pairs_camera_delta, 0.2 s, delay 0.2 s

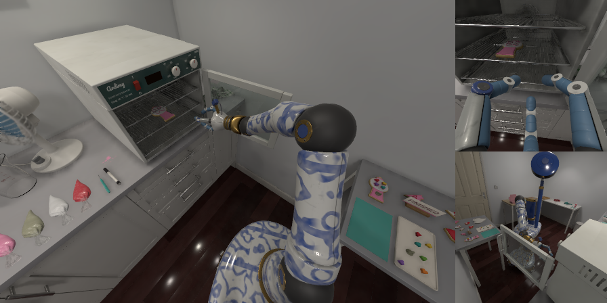R -123 -157 723, -81 -24 53, 58 -21 79, 42, tips 0 -29 146, 25 15 147, -25 14 146. Base. Head 15 50. Camera 666, 0 -64 -77

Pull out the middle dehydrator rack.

position x=-66 y=-37 z=+36 rotation rx=+0.3 ry=+0.1 rz=+0.5 grip=+1 thumb thumb_x=+0 thumb_y=+0 thumb_z=+0 index index_x=+0 index_y=+0 index_z=+0 middle middle_x=+0 middle_y=+0 middle_z=+0 | base forward=+0 left=+0 turn_left=+0.0
